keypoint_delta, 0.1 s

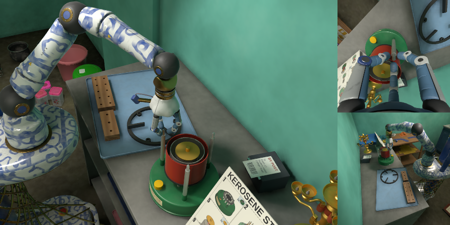R 14 808 801, 0 100 1, 61 0 79, 20, tips 0 -18 147, 16 9 147, -16 9 146. Base. Camera 1052, 3 68 74, 100 -4 0

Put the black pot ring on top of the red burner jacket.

R499478505497501495502501502t500498500i501500500m499501500 B500500500
